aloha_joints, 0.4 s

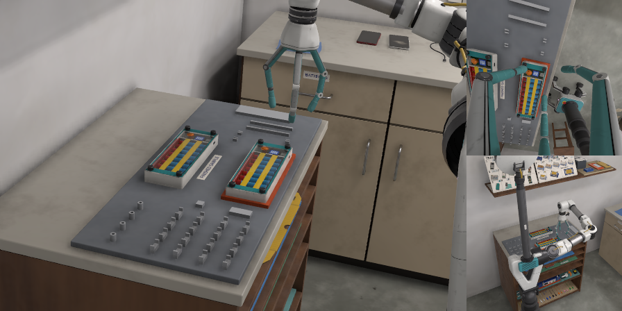R joints 134 84 -114 90 -87 103 20, 458 -522 135, 0 0 -100, -97 26 0, 84, tips 0 -49 200, 42 24 200, -42 24 200. Torso joints 268. Base. Camera 110 1007 757, 27 -86 -43, -94 -33 7
[2.339, 1.471, -1.993, 1.572, -1.516, 1.800, 0.354, 0.48, 0.000, -0.049, 0.200, 0.042, 0.024, 0.200, -0.042, 0.024, 0.200, 0.268, 0.000, 0.000, 0.000]

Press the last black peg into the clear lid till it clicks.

[2.430, 1.423, -1.996, 1.524, -1.490, 1.893, 0.349, 0.51, 0.000, -0.052, 0.199, 0.045, 0.026, 0.200, -0.044, 0.025, 0.200, 0.269, 0.000, 0.000, 0.000]
